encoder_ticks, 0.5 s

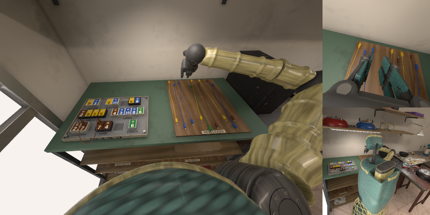R joints 117 76 76 128 63 85 75, 677 -428 167, 60 -27 -76, -40 -92 1, 26. Torso joints 497. Base. Head -22 46. Camera 125 -31 526, 64 -26 -72, -38 -93 0
3379,2915,2910,3506,2763,3016,2900,26,497,0,0,2048,1795,2572

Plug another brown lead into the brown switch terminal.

3353,3051,2853,3471,2572,2852,2826,26,497,0,0,2048,1797,2572
